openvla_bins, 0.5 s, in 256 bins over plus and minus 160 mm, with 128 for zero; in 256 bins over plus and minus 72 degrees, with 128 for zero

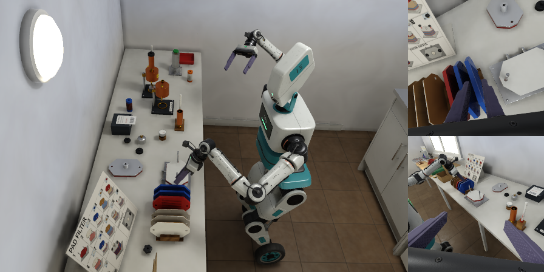R 185 -389 2154, -49 84 -23, -74 -26 62, 128. L -129 214 1803, -56 64 52, 19 -52 84, 26. Base. Camera 1553, 7 -73 -68

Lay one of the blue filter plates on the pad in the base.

128 128 128 128 128 128 255 126 134 125 145 120 108 52 128 128 128
